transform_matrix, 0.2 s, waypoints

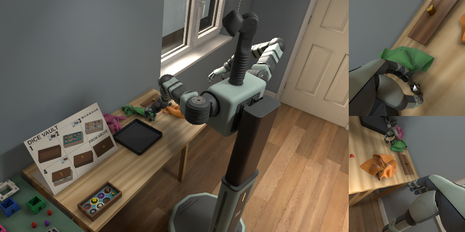R 438 -408 212, 0 2 -100, 73 68 2, 81, tips 13 -10 103, 18 89 104, 3 90 105, -11 90 102. L 586 38 27, 1 0 -100, -99 -14 -1, 39, tips 13 -14 105, 20 -65 105, 6 -65 106, -8 -34 56. Base. Camera -529 970 1194, 55 -57 -62, -67 -73 8
right matrix: -0.683 0.731 0.004 0.438 0.731 0.682 0.021 -0.408 0.012 0.018 -1.000 0.212; gripper: 0.081; thumb: 0.013 -0.010 0.103; index: 0.018 0.089 0.104; middle: 0.003 0.090 0.105; ring: -0.011 0.090 0.102
left matrix: 0.144 -0.990 0.008 0.586 -0.990 -0.144 0.005 0.038 -0.004 -0.009 -1.000 0.027; gripper: 0.039; thumb: 0.013 -0.014 0.105; index: 0.020 -0.065 0.105; middle: 0.006 -0.065 0.106; ring: -0.008 -0.034 0.056
base: 0.000 0.000 0.000

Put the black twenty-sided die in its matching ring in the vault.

right matrix: -0.683 0.731 0.004 0.438 0.731 0.682 0.021 -0.408 0.013 0.018 -1.000 0.212
left matrix: 0.145 -0.989 0.009 0.586 -0.989 -0.145 0.004 0.038 -0.003 -0.010 -1.000 0.019; thumb: 0.013 -0.013 0.105; middle: 0.006 -0.065 0.105
